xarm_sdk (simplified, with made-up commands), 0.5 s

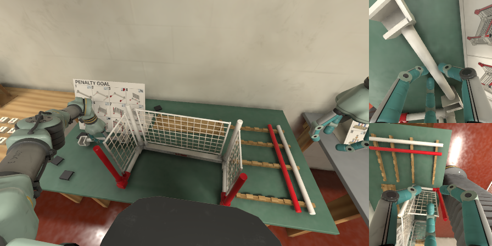R 405 -330 400, -1 0 -100, -90 43 1, 44, tips 0 -30 146, 26 15 146, -26 15 147. L 556 527 43, 0 0 -100, 97 22 0, 24, tips 0 27 147, 9 -7 148, -19 -11 146. Base. Head 8 46. Camera 106 11 715, 68 10 -72, 14 -99 0
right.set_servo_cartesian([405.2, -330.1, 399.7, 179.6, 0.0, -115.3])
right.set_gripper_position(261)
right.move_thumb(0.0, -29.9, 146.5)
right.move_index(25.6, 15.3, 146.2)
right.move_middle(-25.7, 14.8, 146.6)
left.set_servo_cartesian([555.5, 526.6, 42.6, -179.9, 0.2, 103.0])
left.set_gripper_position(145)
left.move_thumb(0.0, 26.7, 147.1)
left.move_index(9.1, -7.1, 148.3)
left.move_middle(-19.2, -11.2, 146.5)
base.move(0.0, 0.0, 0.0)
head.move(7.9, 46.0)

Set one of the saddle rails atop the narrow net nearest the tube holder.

right.set_servo_cartesian([405.3, -330.1, 399.6, 179.5, 0.0, -115.3])
right.set_gripper_position(259)
right.move_index(25.7, 15.3, 146.1)
right.move_middle(-25.8, 14.8, 146.7)
left.set_servo_cartesian([555.5, 526.6, 42.4, -179.9, 0.2, 103.0])
left.set_gripper_position(0)
left.move_thumb(0.0, 10.5, 141.0)
left.move_index(-9.5, 5.8, 135.8)
left.move_middle(-3.1, -1.6, 138.9)
base.move(0.1, 0.1, 0.0)
